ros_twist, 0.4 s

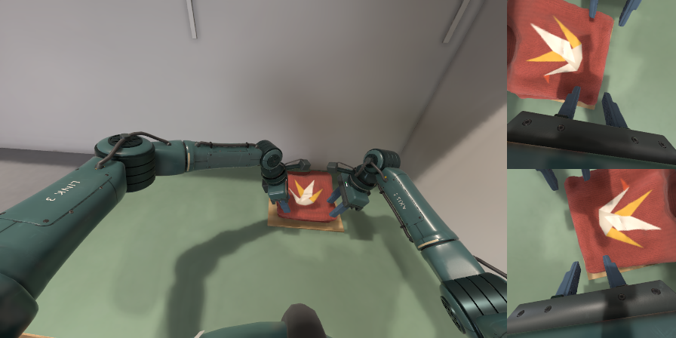R 582 -143 105, 7 32 -95, 99 9 10, 42. L 565 2 111, 14 -32 -94, -99 -10 -11, 41. Base. Head 11 39. Camera 113 17 605, 76 15 -63, 20 -98 0

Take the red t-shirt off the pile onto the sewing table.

right_twist: {linear: {x: 0.000, y: 0.000, z: -0.013}, angular: {x: 0.02, y: 0.05, z: 0.03}}
right_gripper: {position: 0.042}
left_twist: {linear: {x: 0.002, y: -0.002, z: -0.016}, angular: {x: 0.00, y: 0.07, z: 0.00}}
left_gripper: {position: 0.041}
cmd_vel: {linear: {x: 0.000, y: 0.000}, angular: {z: 0.000}}
head: {pan: 0.00, tilt: 0.00}
